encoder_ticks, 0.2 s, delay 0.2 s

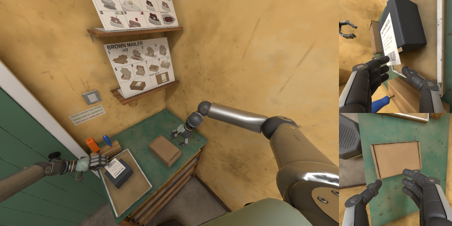R joints 63 52 -75 98 -63 -9 100, 562 -199 1021, 19 35 -92, 85 41 33, 45, tips 0 -40 146, 23 25 147, 0 22 147, -23 22 147. L joints 62 49 -107 57 -17 57 37, 571 281 937, 12 -84 -53, -7 53 -85, 28, tips 0 24 145, 23 -22 147, 0 -22 146, -23 -22 147. Torso joints 922. Base. Head -16 41. Camera 136 -23 1657, 72 -21 -66, -28 -96 0
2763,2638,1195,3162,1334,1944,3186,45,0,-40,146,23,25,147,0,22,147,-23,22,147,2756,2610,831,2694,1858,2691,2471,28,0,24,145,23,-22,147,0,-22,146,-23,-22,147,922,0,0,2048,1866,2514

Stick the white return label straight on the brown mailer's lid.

2764,2638,1195,3163,1333,1945,3186,25,0,-23,145,23,20,147,0,19,147,-23,19,147,2756,2611,831,2696,1857,2690,2471,28,0,23,145,23,-22,146,0,-22,146,-23,-22,147,922,0,0,2048,1866,2514
